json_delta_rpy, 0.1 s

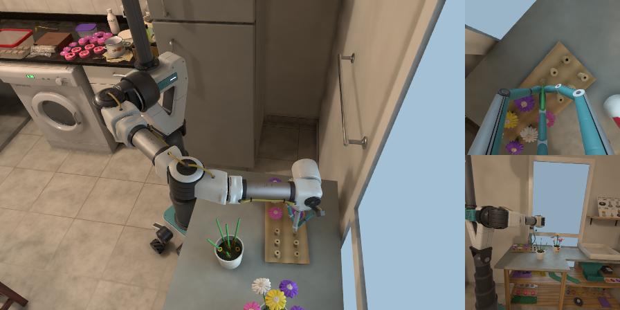R 645 25 81, 0 1 -100, -66 -75 -1, 2, tips 0 -7 199, 7 5 200, -5 3 199. Base. Camera 907 -568 1127, -47 50 -73, 76 65 -5

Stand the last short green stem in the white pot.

{"arm": {"position": {"x": -0.2, "y": 0.1, "z": 2.9}, "grip": 0.00, "index": {"index_x": 0.0, "index_y": -1.0, "index_z": -0.3}, "middle": {"middle_x": 1.0, "middle_y": 0.0, "middle_z": 0.1}}}
